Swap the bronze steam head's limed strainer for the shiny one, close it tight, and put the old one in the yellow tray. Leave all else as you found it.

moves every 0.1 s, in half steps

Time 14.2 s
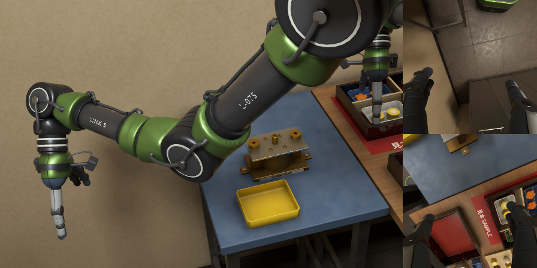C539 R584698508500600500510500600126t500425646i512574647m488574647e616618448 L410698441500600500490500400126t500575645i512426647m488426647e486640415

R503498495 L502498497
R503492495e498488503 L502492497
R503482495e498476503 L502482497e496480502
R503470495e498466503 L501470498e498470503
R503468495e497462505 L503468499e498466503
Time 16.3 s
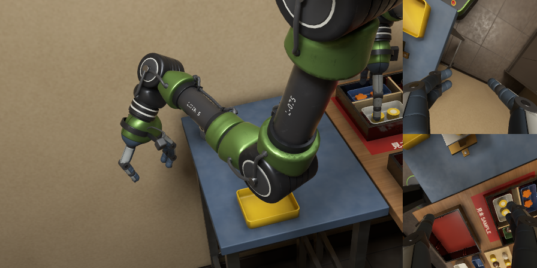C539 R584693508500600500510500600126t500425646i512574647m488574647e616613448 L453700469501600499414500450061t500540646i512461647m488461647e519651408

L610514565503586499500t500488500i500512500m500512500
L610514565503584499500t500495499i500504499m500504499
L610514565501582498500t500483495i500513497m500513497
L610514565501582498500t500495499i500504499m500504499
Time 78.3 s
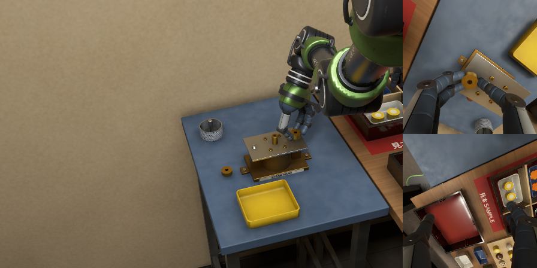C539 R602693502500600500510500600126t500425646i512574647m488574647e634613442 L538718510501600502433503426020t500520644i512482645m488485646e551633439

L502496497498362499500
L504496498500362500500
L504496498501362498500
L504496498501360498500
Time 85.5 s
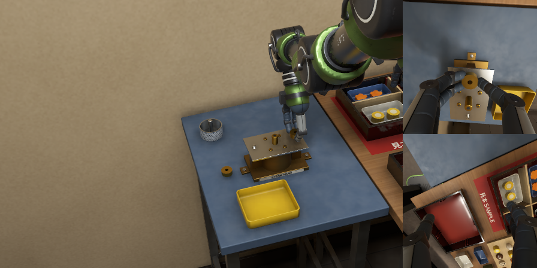C539 R602693502500600500510500600126t500425646i512574647m488574647e634613442 L538717510498600502528503404019t500520645i512485646m488484646e544627446

L504496498501360498500
L505496499501360498500
L505496499501360498500
L504496500501360498500
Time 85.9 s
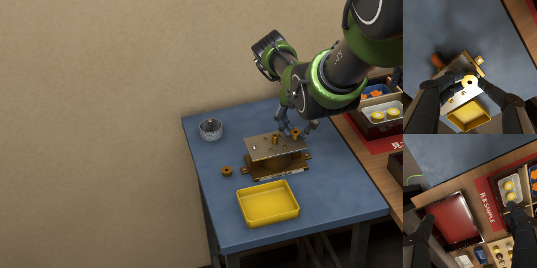C539 R602693502500600500510500600126t500425646i512574647m488574647e634613442 L538717510496600501590503457019t500520645i512484646m488484646e541635436

L504496500501362498500
L503498499503362499500
L503498499503362499500
L503496499503360499500
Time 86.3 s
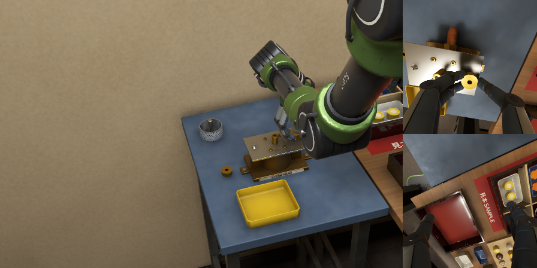C539 R602693502500600500510500600126t500425646i512574647m488574647e634613442 L538717510497600498592504539019t500520645i512484647m488484647e543645421

L503498499503362499500t500487495i500509497m500511496
L503498499503366499500t500490497i500508498m500509497
L503496499502374501500i500507498
L502496501503400502500t500495499i500504499m500504499
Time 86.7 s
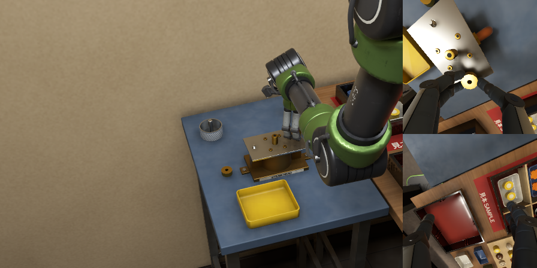C539 R602693502500600500510500600126t500425646i512574647m488574647e634613442 L538717510499600496534504594019t500520645i512484647m488484647e547649410

L502498501503436502500t500500499i500500499m500501500
L503498499503468499500t500501500i500499500m500499500
Lt500503500i500498500m500498500
L504498498500496500500t500504500i500497500m500497499
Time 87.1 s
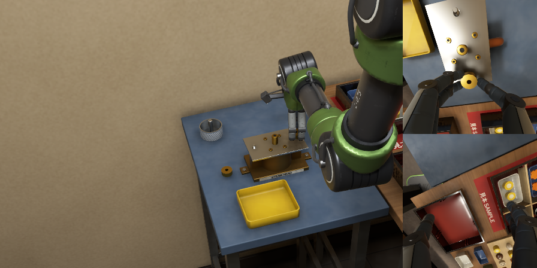C539 R602693502500600500510500600126t500425646i512574647m488574647e634613442 L538717510500600498506502600023t500521645i512481647m488481647e549650408

Lt500506500i500492499m500493499
Lt500504500i500492499m500493499
L502498497m500495500
Li500498500m500498500
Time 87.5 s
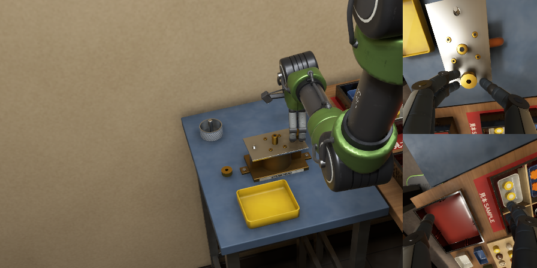C539 R602693502500600500510500600126t500425646i512574647m488574647e634613442 L539717510499600498505502600035t500526645i512474646m488474646e549650408

L501498498500510500500i500501500
L502498497500544500500m500501500
L502498497500582500500
L502498497500612500500
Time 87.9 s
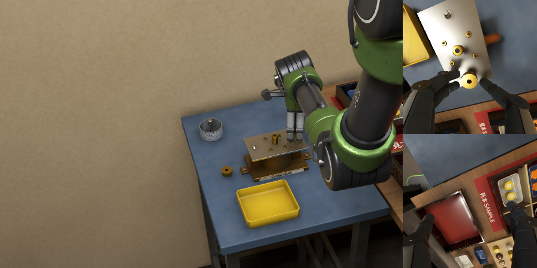C539 R602693502500600500510500600126t500425646i512574647m488574647e634613442 L539717510499600497527503596035t500526645i512474646m488474646e548650409

L501498498500630500500
L502496501501638498500
L503498499501642498500
L503496499499642497500
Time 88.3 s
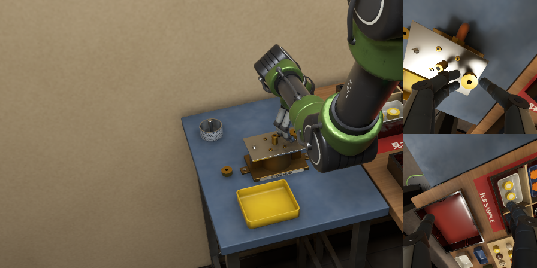C539 R602693502500600500510500600126t500425646i512574647m488574647e634613442 L539717510497600499588503547035t500526645i512475646m488475646e544646419

L502496497498642499500
L502496497498642499500
L502496497500642500500
L502496497498642499500
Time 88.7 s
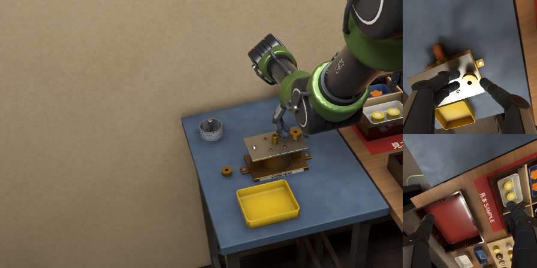C539 R602693502500600500510500600126t500425646i512574647m488574647e634613442 L538717510497600501593503463035t500526645i512475646m488475646e541637434

L502496497498642499500
L503496495498642499500
L503496495500642500500t500499500i500501500m500501500
L503494495500642500500t500496500i500504500m500504500
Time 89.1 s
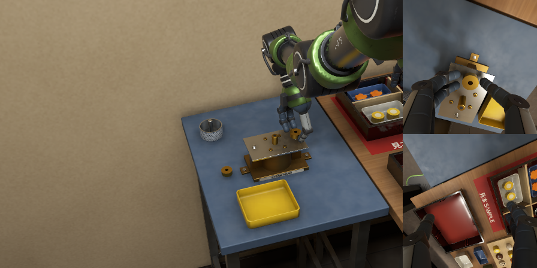C539 R602693502500600500510500600126t500425646i512574647m488574647e634613442 L538717510499600503532503405034t500526645i512475646m488475646e544627445

L503494495499642502500
L500496496499642502500t500496500i500504500m500504500
L500496496499640502500t500496500i500504500m500504500
L500496496499606502500t500501500i500504500m500504500
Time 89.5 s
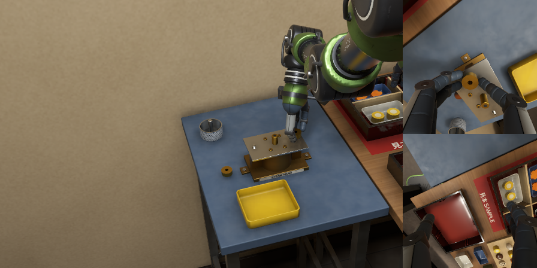C539 R602693502500600500510500600126t500425646i512574647m488574647e634613442 L538717510502600502449503414027t500523646i512479646m488479646e550631442

L500496496499558502500t500501500i500504500m500504500
L502498497499488502500i500504500m500504500
L502498497502426501500i500504500m500499500
L502498497502382501500t500495499i500502499m500503499
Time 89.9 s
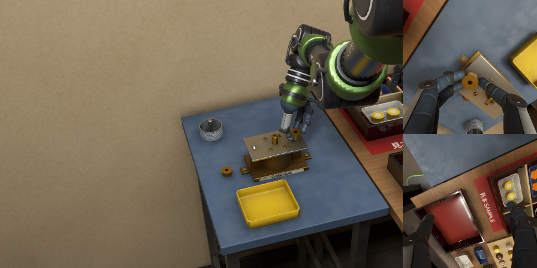C539 R602693502500600500510500600126t500425646i512574647m488574647e634613442 L539717510501600502442502419024t500524646i512483646m488482647e551632441

L502498497500364500500t500489497i500505498m500506498
L503496495498360499500t500484494i500509496m500511496
L503494495498360499500
L503494495501360498500t500485495i500509497m500512496
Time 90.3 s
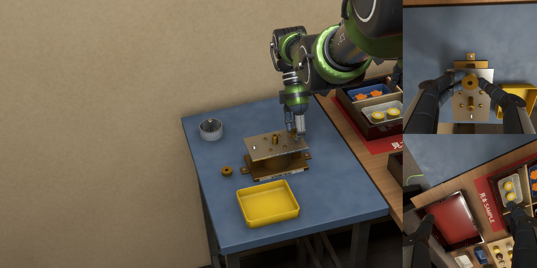C539 R602693502500600500510500600126t500425646i512574647m488574647e634613442 L538717510499600502521502402020t500521645i512485645m488483646e545626446

L502494497501360498500t500486495
L504494498501360498500
L504494498501360498500
L504494498501360498500
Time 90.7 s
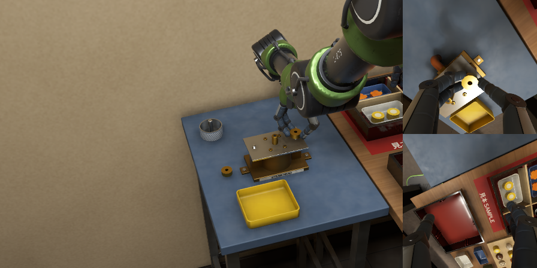C539 R602693502500600500510500600126t500425646i512574647m488574647e634613442 L538717510497600501587503451020t500521645i512485645m488483646e541635436

L504494498501362498500
L504494498501362498500
L504494498501360498500
L504492498501360498500
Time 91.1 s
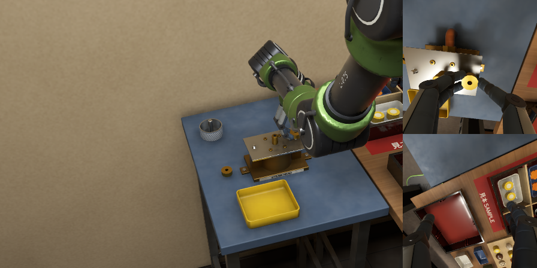C539 R602693502500600500510500600126t500425646i512574647m488574647e634613442 L538717510497600499594503533020t500520645i512484646m488483646e543644422

L503492499502360501500
L504492498502364501500
L501494498502368501500
L503496499503396499500
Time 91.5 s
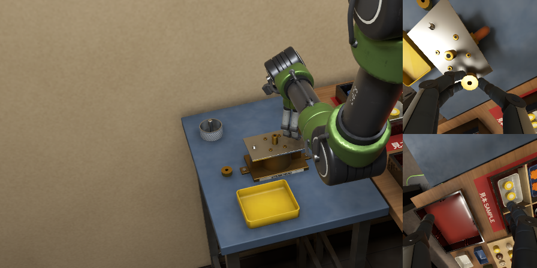C539 R602693502500600500510500600126t500425646i512574647m488574647e634613442 L539716510499600497538503592020t500520644i512484646m488483646e547649411

L503498499503438499500
hold
hold
hold
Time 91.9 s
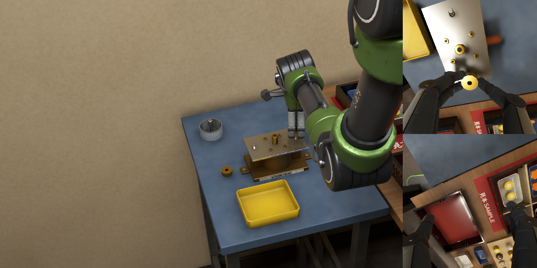C539 R602693502500600500510500600126t500425646i512574647m488574647e634613442 L539716510500600498512502599020t500520644i512484646m488483646e548650409

hold
L506486497
L514476496499504502500t500488496m500513495
L539482497499510502500
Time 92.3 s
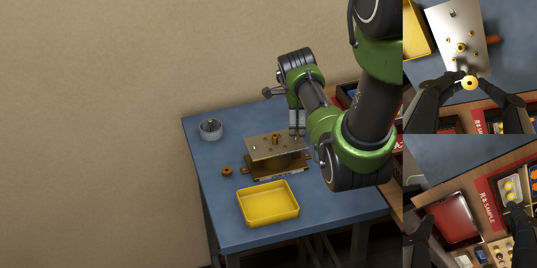C539 R602693502500600500510500600126t500425646i512574647m488574647e634613442 L540714510500600497513503599020t500520644i512484646m488483646e549650408

L567500497500516500500
L587528498500524500500
L592550498500530500500
L575574498500534500500
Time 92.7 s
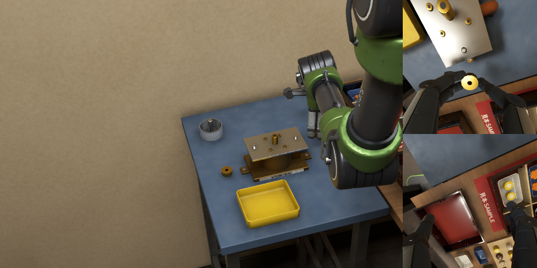C539 R602693502500600500510500600126t500425646i512574647m488574647e634613442 L554720510499600497528503596020t500520644i512484646m488483646e551650409

L553586496501532498500
L528584496501524498500
L514568496501516498500
L504546498
